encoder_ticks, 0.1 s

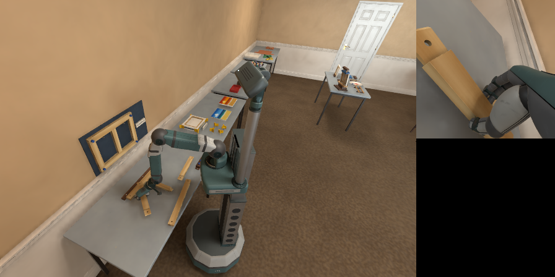R joints 0 67 109 -37 -28, 570 0 62, 11 -28 -95, 92 38 0, 36, tips 15 21 124, 21 71 125, 4 72 125. Torso joints 786. Base. Camera 206 870 1268, -8 -79 -61, -100 7 4
2045,2812,3291,1630,1727,36,15,21,124,21,71,125,4,72,125,786,0,0,2048

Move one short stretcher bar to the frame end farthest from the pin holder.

1969,2824,3235,1669,1722,21,18,53,114,20,50,119,4,61,122,786,0,0,2048
